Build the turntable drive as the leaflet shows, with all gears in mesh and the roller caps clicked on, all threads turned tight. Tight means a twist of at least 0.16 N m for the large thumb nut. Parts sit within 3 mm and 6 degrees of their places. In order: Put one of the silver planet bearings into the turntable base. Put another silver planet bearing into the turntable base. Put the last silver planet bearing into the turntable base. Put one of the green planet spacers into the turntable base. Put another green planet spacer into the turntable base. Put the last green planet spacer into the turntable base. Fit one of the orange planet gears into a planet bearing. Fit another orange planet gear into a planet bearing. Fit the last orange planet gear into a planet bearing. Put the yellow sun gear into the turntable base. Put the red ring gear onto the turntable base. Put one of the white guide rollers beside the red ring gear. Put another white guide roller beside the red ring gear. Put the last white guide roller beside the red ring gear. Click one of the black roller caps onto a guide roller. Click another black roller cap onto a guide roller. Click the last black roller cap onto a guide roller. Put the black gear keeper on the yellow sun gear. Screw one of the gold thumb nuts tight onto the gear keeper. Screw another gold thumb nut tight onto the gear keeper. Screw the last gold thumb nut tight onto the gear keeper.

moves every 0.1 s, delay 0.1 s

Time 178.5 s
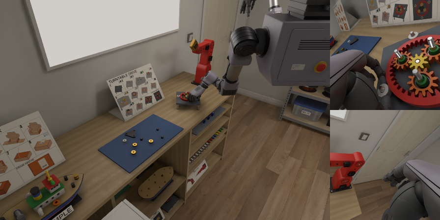C533 R630562629500600500500500600096t515488623i526605624m505606625r484606622l460602603e661576563 L552709595497600499593504537007t516470608i522440610m505455563r488457556l472460551e588642526

L500501497
L500501498
hold
L500502499
hold
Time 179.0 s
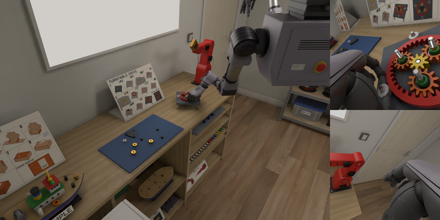C533 R630562629500600500500500600096t515488623i526605624m505606625r484606622l460602603e661576563 L552709595497600499593503537007t516470608i522440609m505455563r488457556l472460551e588643526

L500503499
L500502498
L499501496
L500501498
hold
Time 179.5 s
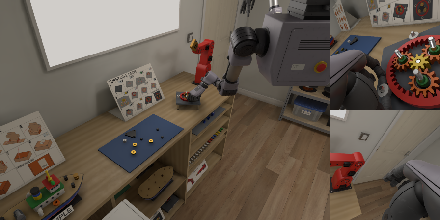C533 R630562629500600500500500600096t515488623i526605624m505606625r484606622l460602603e661576563 L552709594497600500593503537008t516470608i522440609m505455563r488457556l472460551e588643525

L500502500
hold
L500503499
L500502498
L498501497
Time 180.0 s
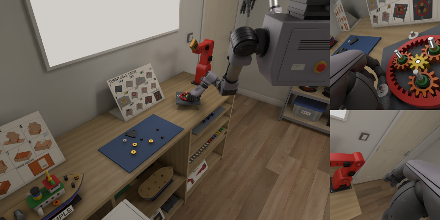C533 R630562629500600500500500600096t515488623i526605624m505606625r484606622l460602603e661576563 L552709595497600499593503537007t515470608i522440609m505455563r488457556l472460551e588643526

hold
L498500498
L498499498
L498500499
L499501499
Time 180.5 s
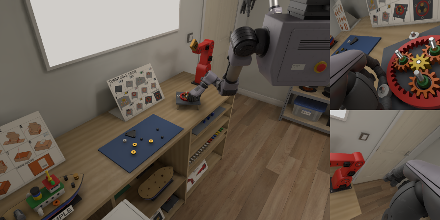C533 R630562629500600500500500600096t515488623i526605624m505606625r484606622l460602603e661576563 L552709594497600499593503537008t516471609i522441609m505455563r488457556l472460551e588643525

L499502499
L499503499
hold
L498502499
L497500499
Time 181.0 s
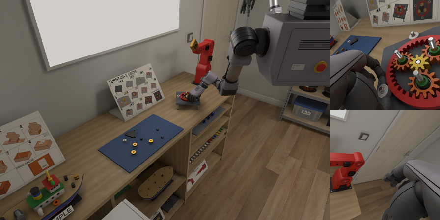C533 R630562629500600500500500600096t515488623i526605624m505606625r484606622l460602603e661576563 L552709595497600499593503537008t515471608i522441609m505455563r488457556l472460551e588643526

L499500499
L499501499
hold
L499502499
hold
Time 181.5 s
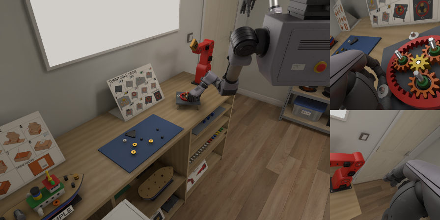C533 R630562629500600500500500600096t515488623i526605624m505606625r484606622l460602603e661576563 L552709595497600499593503537008t515471608i522441609m505455563r488457556l472460551e588643526

L499502500
L498501500
L499500500
hold
L499501500
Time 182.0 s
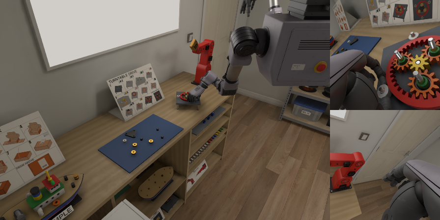C533 R630562629500600500500500600096t515488623i526605624m505606625r484606622l460602603e661576563 L552709595497600499593503537008t515471608i522441609m505455563r488457556l472460551e588643526

L500502500
hold
L499500501
L500500501
hold
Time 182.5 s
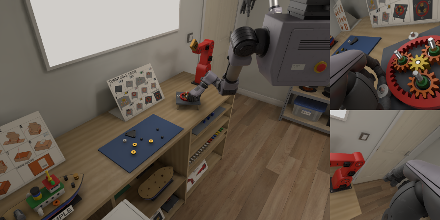C533 R630562629500600500500500600096t515488623i526605624m505606625r484606622l460602603e661576563 L552709595497600499593504537008t515471608i522441609m505455563r488457556l472460551e588642526

L500501500
hold
L500502500
L500502501
L501501502
L501500500
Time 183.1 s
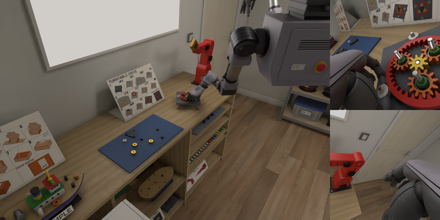C533 R630562629500600500500500600096t515488623i526605624m505606625r484606622l460602603e661576563 L552709595496600499593504537008t514470608i522441609m505455563r488457556l472460551e588642526

hold
L501501500
hold
L500502500
L501502501
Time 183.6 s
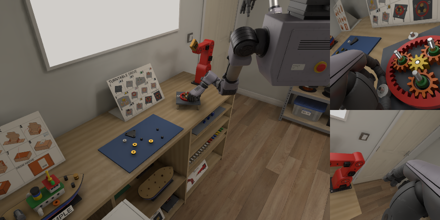C533 R629562629500600500500500600096t515488623i526605624m505606625r484606622l460602603e661576563 L552709595496600499593504537007t515470608i522441609m505455563r488457556l472460551e588642526

L502500501
L501500501
L500501500
hold
L500502500
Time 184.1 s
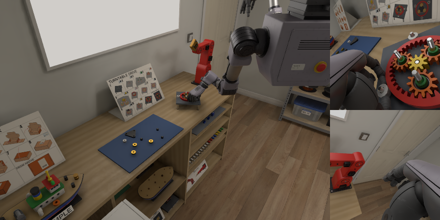C533 R630562629500600500500500600096t515488623i526605624m505606625r484606622l460602603e661576563 L552709595497600499593504537007t515470608i522440609m505455563r488457556l472460551e588642526

hold
hold
L501501500
hold
L501501499
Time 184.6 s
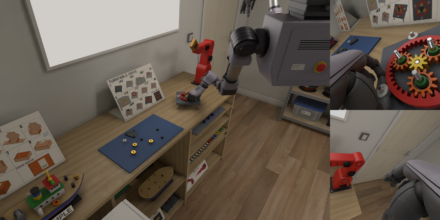C533 R629562629500600500500500600096t515488623i526605624m505606625r484606622l460602603e661576563 L552709595496600499593504537007t515470608i522440609m505455563r488457556l472460551e588642526

hold
hold
L501502500
hold
L502501498
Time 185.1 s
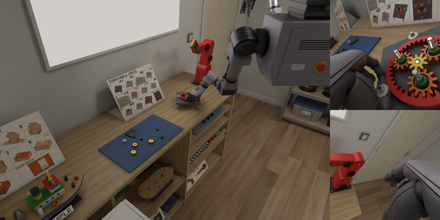C533 R629562629500600500500500600096t515488623i526605624m505606625r484606622l460602603e661576563 L552709595496600499593504537007t515470608i522440609m505455563r488457556l472460551e588642526

L502500499
L501501500
hold
L501502500
L500503500
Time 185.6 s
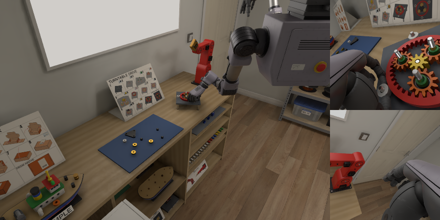C533 R629562629500600500500500600096t515488623i526605624m505606625r484606622l460602603e661576563 L552709595496600499593504537007t515470608i522440609m505455563r488457556l472460551e588642526

hold
L501502499
L501501498
hold
L500501499
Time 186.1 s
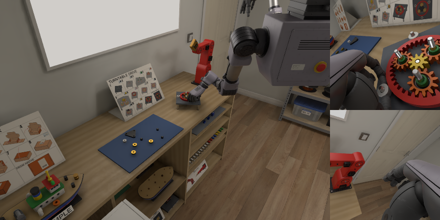C533 R629562629500600500500500600096t515488623i526605624m505606625r484606622l460602603e661576563 L552709595497600499593503537007t515470608i522440609m505455563r488457556l472460551e588643526

hold
L500502499
hold
L500501497
L500500496
hold
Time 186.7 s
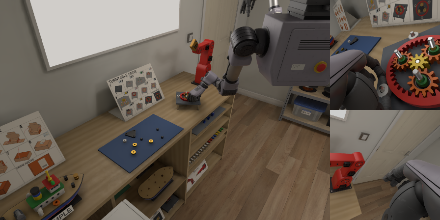C533 R630562629500600500500500600096t515488623i526605624m505606625r484606622l460602603e661576563 L552709595497600499593503537007t515470608i522440609m505455563r488457556l472460551e588643526

L498499497
L499499498
L499501499
L499502499
L499503499
